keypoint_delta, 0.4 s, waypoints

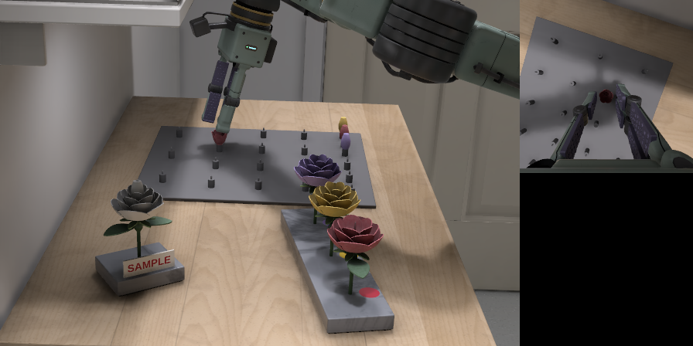R -48 414 1265, -26 96 -8, -28 0 96, 31. Base. Camera 1327, 1 37 93, 100 -3 0

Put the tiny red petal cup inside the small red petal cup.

R501514500499501499499501499 B500500500
